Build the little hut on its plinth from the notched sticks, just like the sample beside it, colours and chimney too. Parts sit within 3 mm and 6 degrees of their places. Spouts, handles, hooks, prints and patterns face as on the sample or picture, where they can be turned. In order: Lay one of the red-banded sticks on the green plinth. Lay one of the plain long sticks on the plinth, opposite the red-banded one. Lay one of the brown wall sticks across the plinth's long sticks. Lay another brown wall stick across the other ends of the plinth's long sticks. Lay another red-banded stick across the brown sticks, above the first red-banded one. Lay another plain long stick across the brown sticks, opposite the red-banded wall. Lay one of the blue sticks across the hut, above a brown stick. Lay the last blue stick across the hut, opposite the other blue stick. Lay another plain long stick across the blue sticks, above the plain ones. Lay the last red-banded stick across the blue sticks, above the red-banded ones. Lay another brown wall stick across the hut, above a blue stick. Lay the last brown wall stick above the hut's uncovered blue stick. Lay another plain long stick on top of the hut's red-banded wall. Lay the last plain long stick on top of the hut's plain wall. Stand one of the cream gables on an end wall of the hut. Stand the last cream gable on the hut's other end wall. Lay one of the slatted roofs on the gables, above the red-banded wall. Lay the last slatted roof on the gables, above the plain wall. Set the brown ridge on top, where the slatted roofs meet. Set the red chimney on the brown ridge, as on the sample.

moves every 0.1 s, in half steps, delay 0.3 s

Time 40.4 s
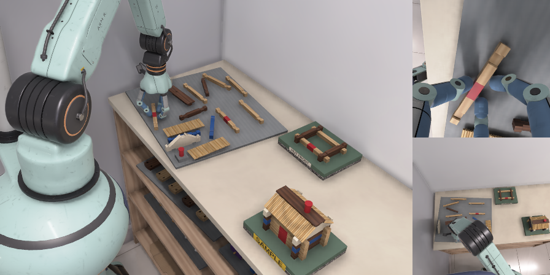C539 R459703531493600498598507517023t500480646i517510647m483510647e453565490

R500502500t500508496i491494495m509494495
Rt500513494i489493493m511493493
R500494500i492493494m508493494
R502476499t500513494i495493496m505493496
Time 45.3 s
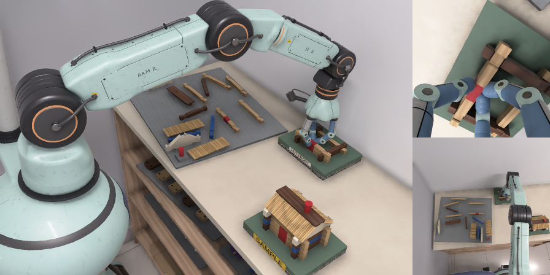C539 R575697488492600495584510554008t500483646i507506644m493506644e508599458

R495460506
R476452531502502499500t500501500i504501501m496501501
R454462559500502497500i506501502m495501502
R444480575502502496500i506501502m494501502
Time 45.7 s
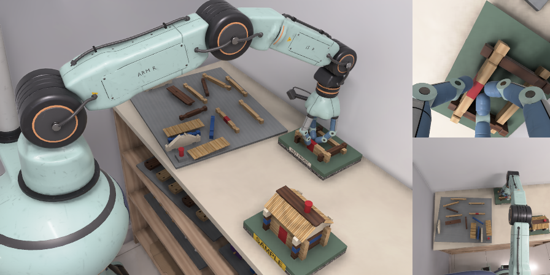C539 R575694489492600495584510554014t500480647i509508644m491508644e507599458

R440496580504504495500i505501502
R438506581504504495500m497501501
R440510583504504495500
R436514585504504495500
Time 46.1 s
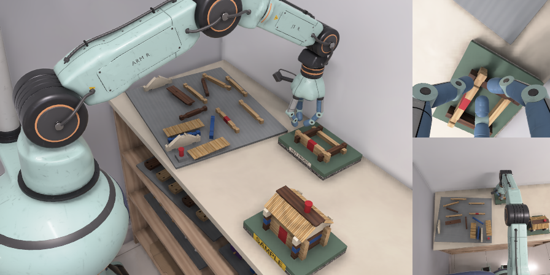C539 R565687502494600497585507553020t500481647i515509646m486509646e501589463

R437512582504504495500m499500500
R437516582504504495500
R440518577504502495500
R447524570505502496500
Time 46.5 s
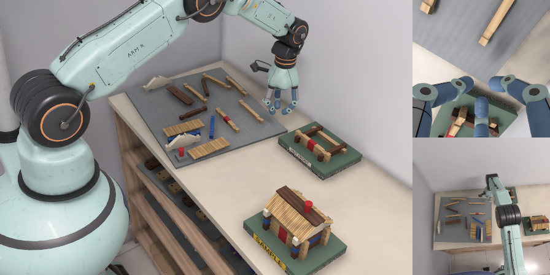C539 R551690519499600499587502550022t500481647i516510647m484510646e494584471

R458528557503502498500
R472528536
R488522517
R496512505
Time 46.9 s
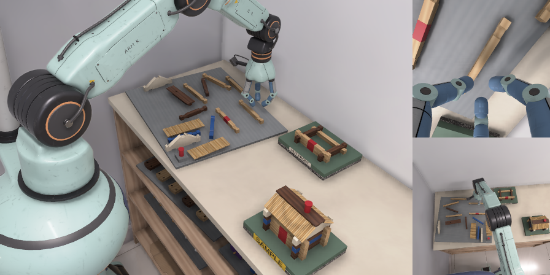C539 R539694535502600501588498548023t500481647i516510647m483510646e487585480

hold
hold
R499512498
R499522498502500499500
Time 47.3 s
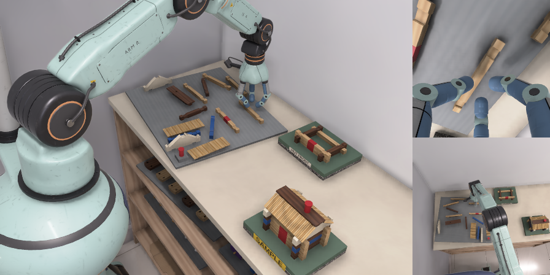C539 R536698539502600501588497548023t500481647i516510647m483510646e486588483

R500524500
R500522500
hold
R500504500
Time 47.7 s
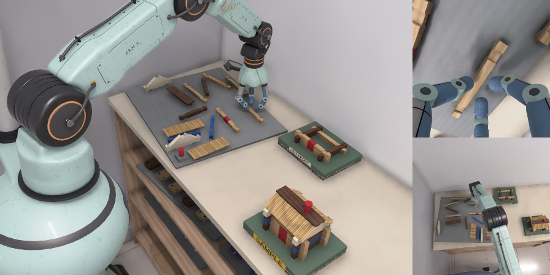C539 R536700538503600502588497548023t500481647i516510647m483510646e486589484

hold
hold
hold
R500502500t500505500i496497500m504498500
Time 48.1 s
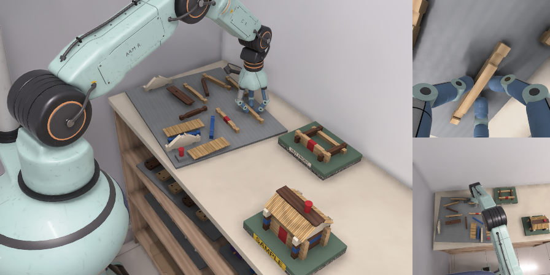C539 R536703539503600502588497548023t500481647i516510647m483510646e486591484

R500504500498500501500
R500504500t500505500i495497500m504498500
R500504500t500500499i500500499m504497500
Rm504497500
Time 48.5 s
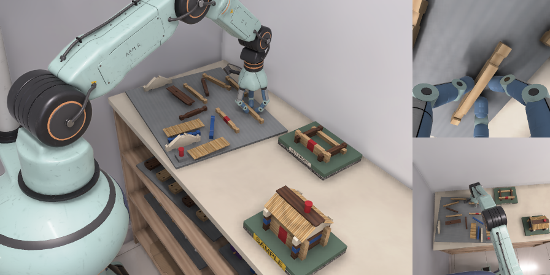C539 R536704538503600502588497548019t500483647i515509647m484509647e486591484

Rt500506497i494496497m504496497
R500500500t500511496i489493495m509494494
R500496500t500514495i485491493m512492492
R503476498i490491494
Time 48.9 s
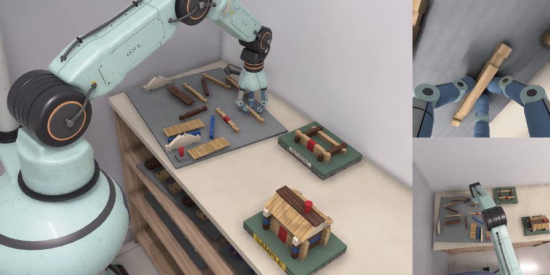C539 R536704538502600501588497548016t500483647i514509646m488508647e486592484

R510458493t500513494i495492496m505492496
R532448473500498500500i496492496
R558450451t500512494i493492495m507493495
R576466438502498499500
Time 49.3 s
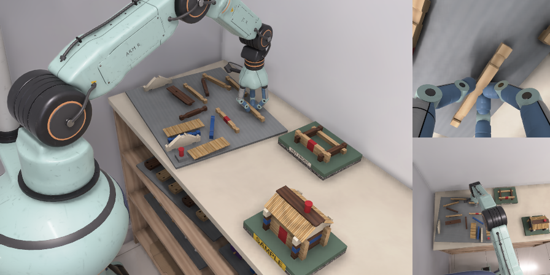C539 R536701538502600501588497548007t500484647i506507644m493507644e486591484

R582480433502496499500
R582488433
R581492434500496500500
R584492432
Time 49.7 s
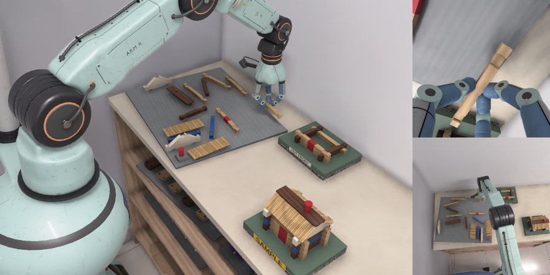C539 R547692530503600502587497549007t500484647i506507644m493507644e490586477

R586492431499496498500
R586494431500496497500
R579498436
R573506440
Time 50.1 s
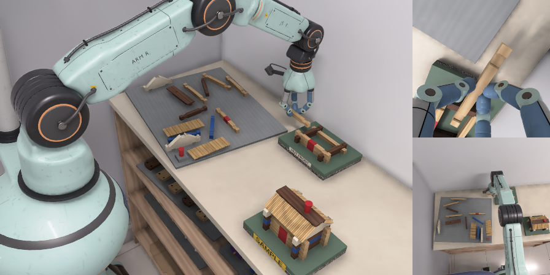C539 R568690514502600503586496552007t500484647i506507644m493507644e498591469

R562514449499498498500
R540520467
R519520486
R506512495
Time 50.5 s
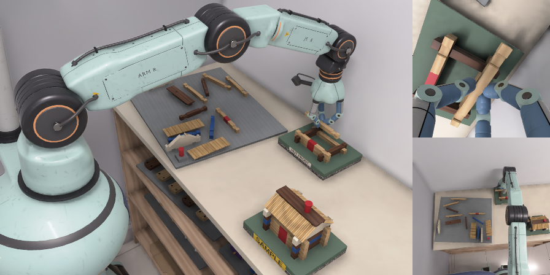C539 R584690500503600503585496553007t500484647i506507644m493507644e507602462

hold
hold
hold
R498502501
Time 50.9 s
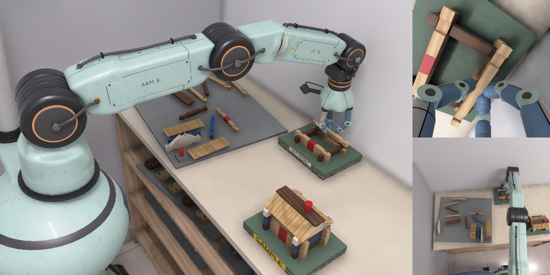C539 R589693497503600503584495554007t500484647i506507644m493507644e509612459

R498506501
R498510501501500502500
R500512500
R500510500
R500506500
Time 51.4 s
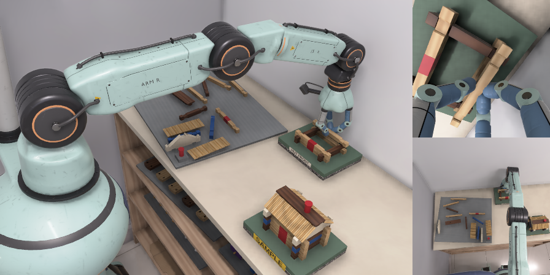C539 R588694497504600503584495554007t500484647i506507644m493507644e509612459

R500504500
hold
R500502500
hold
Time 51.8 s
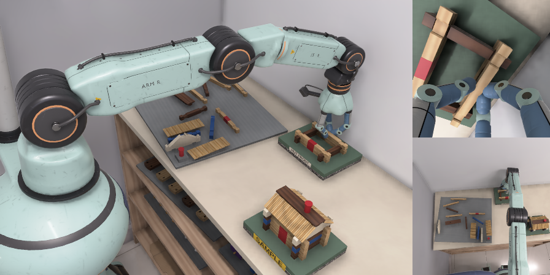C539 R588696497503600503584496554007t500484647i506507644m493507644e510614459

hold
R500502500t500506498i496496498m503496498
R500502500t500499500i499500500m501500500
Rt500498500i502501500m498501500
R501502502t500496500i504502500m496502500
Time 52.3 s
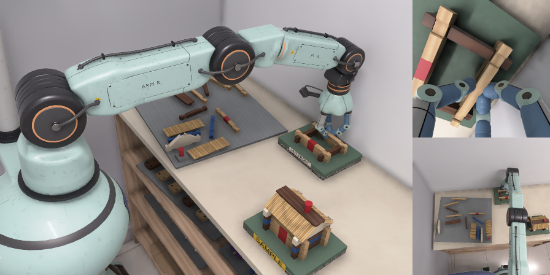C539 R588696497503600503584496554007t500484647i506507644m493507644e510614459

hold
hold
Ri504501501m497501501
Rt500500499i506500501m496500501
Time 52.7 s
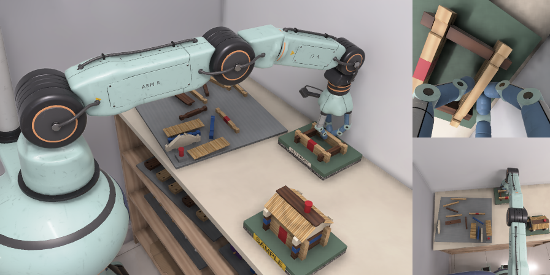C539 R588696497503600503584496554012t500482647i507509644m492509644e510615459

Ri506500502m495500502
hold
R500496500t500495500i508503501m492503501
R499478498t500483500i517509500m483509500
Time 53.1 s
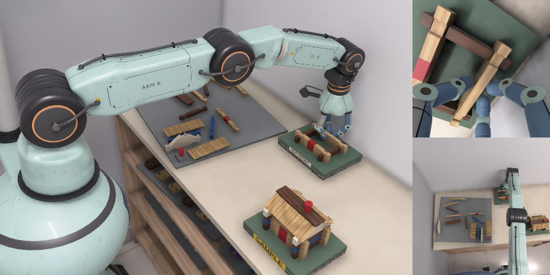C539 R588696497503600503584496554018t500480647i512510645m488510645e510615459

R493458500t500472500i526514500m474515500
R468452501500494500500t500465500i532518500m468518500
R440458503497488500500t500464500i533519500m467519500
R421468502497482500500
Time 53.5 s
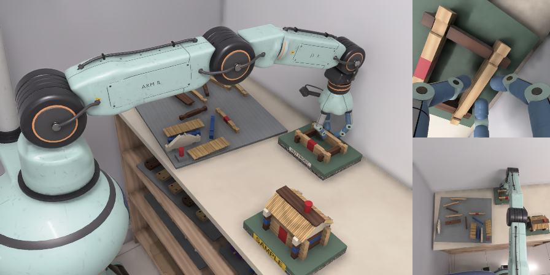C539 R588696497503600503584496554027t500477647i518511646m482511646e510613459

R410482500494472499500
R409494498493466500500
R410498500493462500500
R411500502493462500500
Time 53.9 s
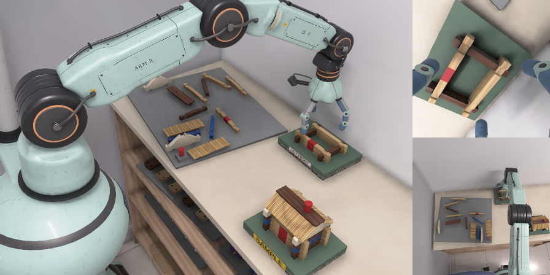C539 R577686498504600503579495561117t500433647i557533647m443533647e504589460

R414500502491462502500
R417502502492462503500
R417502502492464503500
R414502502492462503500
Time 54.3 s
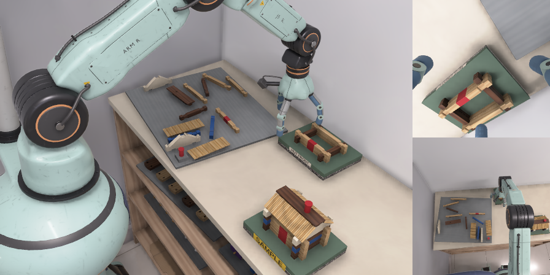C539 R558685497505600499560498580126t500429647i561535647m439535647e493572461

R416500501494462502500
R417500500494464502500
R417500502492464503500
R417500502492464503500
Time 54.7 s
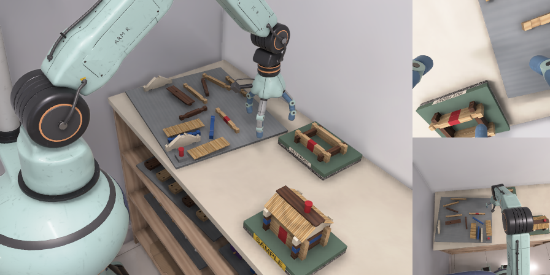C539 R539685497505600495535503594126t500429647i561535647m439535646e485563463

R414500502492462503500
R414502502492462506500
R417502502492464506500
R414506502494464505500
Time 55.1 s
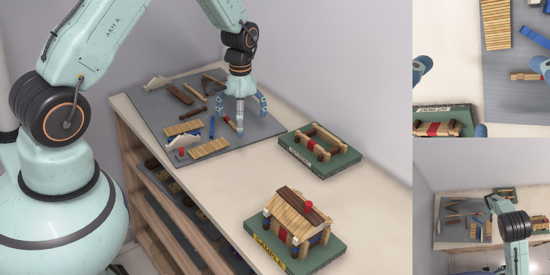C539 R521685497506600492507508599126t500429647i561535647m439536646e476556464

R408512501494462505500
R411526502494468505500
R427542502495476504500
R448548501497486502500
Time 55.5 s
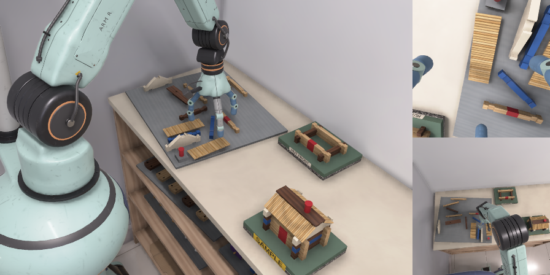C539 R503685497506599488479513597126t500429647i561535647m439536646e468552466

R474538499
R490524500
hold
R501502502
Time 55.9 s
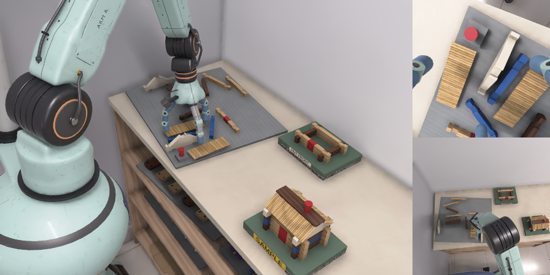C539 R488692497506599485461516591126t500429647i561535647m439536646e463554472

hold
hold
R499508498500498500500
R499518498
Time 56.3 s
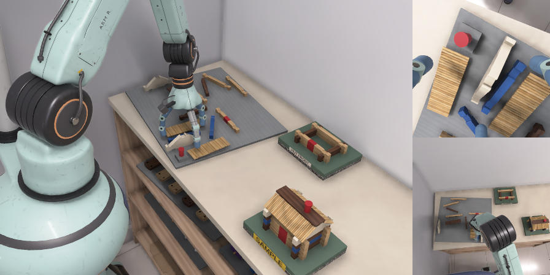C539 R485696497506599485461516591126t500429647i561535647m439536646e464555474

R499524498
R500526500
R500520500501500502500
R500512500
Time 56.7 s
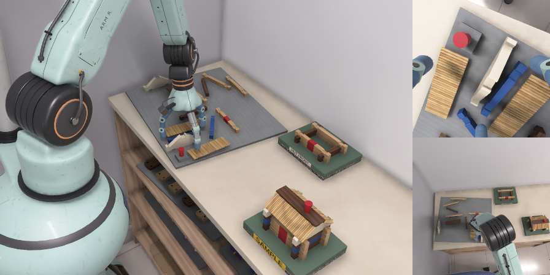C539 R485698496506599485460516590126t500429647i561535647m439536646e465557475

R500504500500500500500
hold
hold
hold
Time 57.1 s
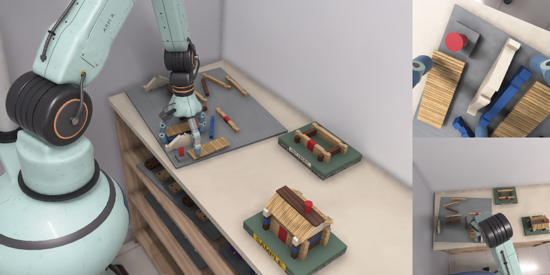C539 R485702496505599486460515590126t500429647i561535647m439536646e467560477

Ri494497500m506496500
hold
Ri494497500m506496500
Ri494496500m506497500
Ri492496500m510496500
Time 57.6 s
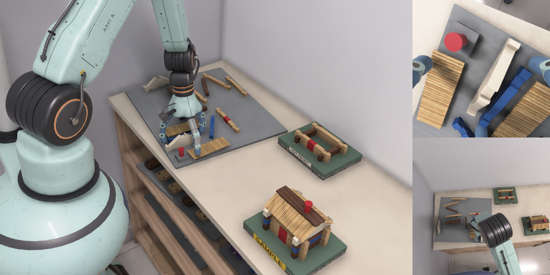C539 R485703496506599485460516590122t500429647i559534647m441534646e467560477

Ri490496501m512496501
Ri487497501m515497501
Ri484498501m516498501
Ri482499501m517500501
